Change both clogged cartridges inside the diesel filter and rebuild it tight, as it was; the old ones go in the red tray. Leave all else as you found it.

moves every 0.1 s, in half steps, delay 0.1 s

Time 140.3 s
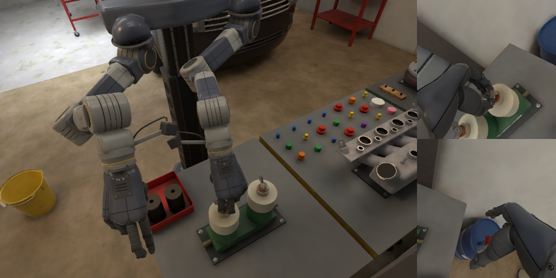C545 R457614313500600500518500402096t515488623i523602625m506606625r490540566l479539559e402604383 L498637335500600500478500598011t515468624i524443625m506441625r490457556l478459551e485603437

hold
L503502503
L502508505
L500510504
L500508504
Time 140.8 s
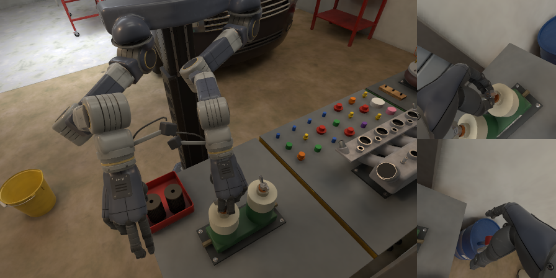C545 R457614313500600500518500402096t515488623i523602625m506606625r490540566l479539559e402604383 L498638335500600500478500598011t515468624i524443625m506441625r490457556l478459551e485604437

R500498504 L500508504t502490497
L500506504500504500500
L500504504500536500500e517512489
L500502504502574501500e536514479
L500504506502596501500
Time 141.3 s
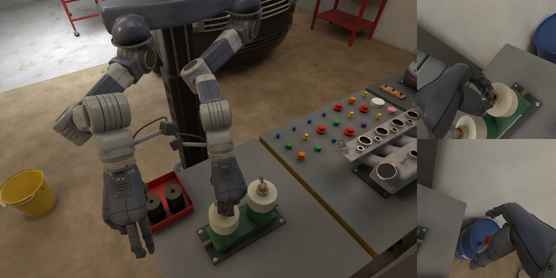C545 R457614313500600500518500402096t515488623i523602625m506606625r490540566l479539559e402604383 L498640335500600500489500599011t516467624i524442626m506441625r490457556l478459551e486606436

L500502506500604500500
L500502506499576502500
L500500506499534502500
Lt498490497i498506498
hold
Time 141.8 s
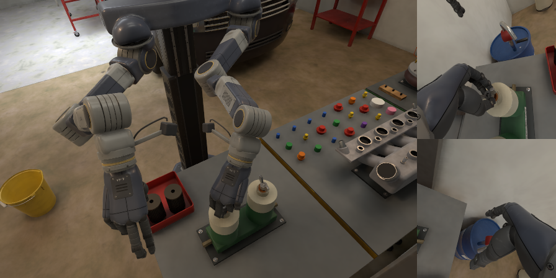C545 R457615313500600500518500402096t515488623i523602625m506606625r490540566l479539559e402604383 L498640335500600500554500584011t517467624i524442626m506441625r490457556l478459551e497603429

L500502506t498491497i499505498m500506497
Lt500496499i500502499m500503499
L500500504t501500500i501500500m500499500
Lt501502500i500498500m500498500
Lt500503500i500497500m500497500
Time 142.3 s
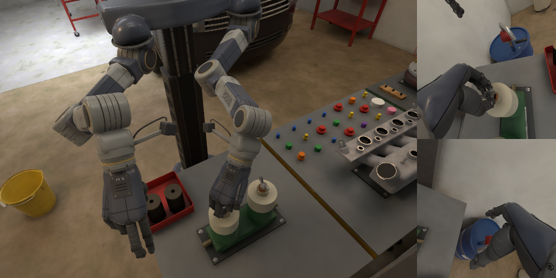C545 R457614313500600500518500402096t515488623i523602625m506606625r490540566l479539559e402604383 L498640335500600500555500584012t517468624i524441625m506440625r490457556l478459551e497603429

Lt500504500i500496500m500496500
Lt499509500i500488500m500490500r500502502l500501501
Lt499516500i500482500m500483500r500502506l501502505
Lt499512500r500501505l500501504
Lm501492500r500500503l500501503
